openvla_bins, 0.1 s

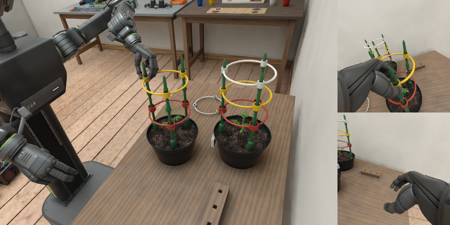R -259 145 567, 37 50 78, 77 31 -56, 39, tips 12 13 105, 20 65 106, 5 65 105, -8 34 55, -18 32 50. L -80 -127 785, 1 97 23, -94 -7 32, 18, tips 13 -22 105, 20 -52 105, 6 -54 105, -8 -34 51, -18 -34 46. Base. Camera 737, -11 -78 -62

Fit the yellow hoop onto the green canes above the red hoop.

128 128 128 128 128 128 123 128 128 128 128 128 128 128 128 128 128 128 128 128 128 128 129 134 132 128 129 128 11 128 128 128 128 128 128 128 128 128 128 128 128 128 128 128 128 128 128
